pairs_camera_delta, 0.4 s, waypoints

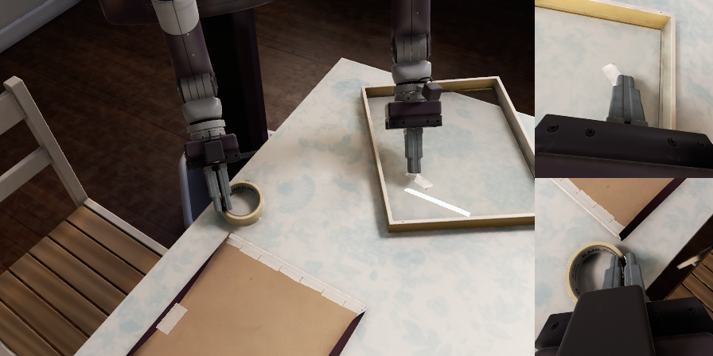R -82 49 934, 21 98 2, -96 21 -20, 8. L 276 -21 957, 5 100 6, -100 4 8, 0. Camera 755, -9 -65 -75

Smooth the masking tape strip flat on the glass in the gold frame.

R: position x=+0 y=+0 z=+0 grip=-8 | L: position x=-4 y=-1 z=+7 rotation rx=+0.0 ry=+0.0 rz=-0.1
